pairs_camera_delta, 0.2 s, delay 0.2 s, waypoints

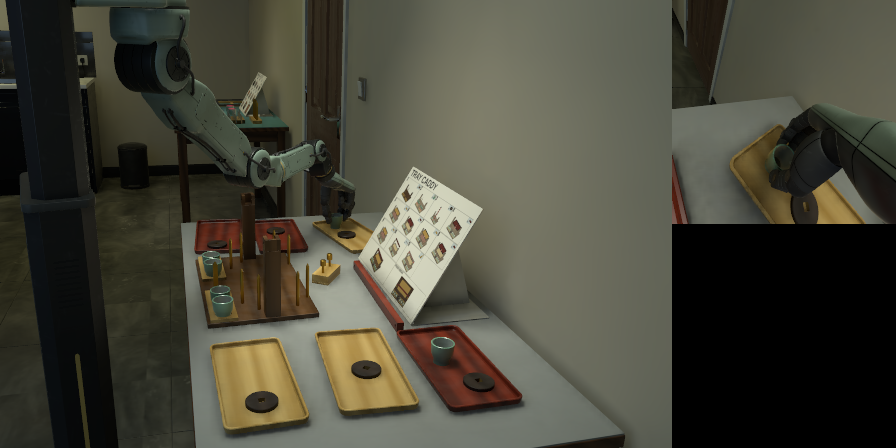R -1 -23 2045, -2 95 31, 70 -20 68, 36, tips 20 29 148, 30 84 150, 8 85 150, -13 49 74. Base. Camera 648, 2 -95 -31

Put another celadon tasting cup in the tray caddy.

position x=-8 y=-20 z=-13 grip=-15 thumb thumb_x=+1 thumb_y=+13 thumb_z=-3 index index_x=-1 index_y=-7 index_z=-1 middle middle_x=+0 middle_y=-8 middle_z=-2 ring ring_x=+0 ring_y=+2 ring_z=-5 | base forward=+0 left=+0 turn_left=+0.0
